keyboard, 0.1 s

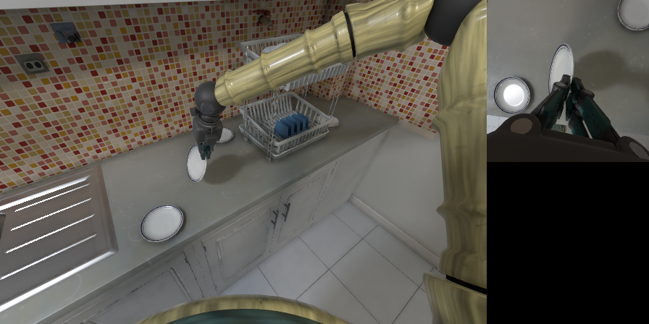R -138 445 551, -23 95 22, 90 13 41, 5. Base. Camera 1495, 0 67 74, 100 0 0

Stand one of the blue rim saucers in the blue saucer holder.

> d23 r2 s1 i2 e1 x5
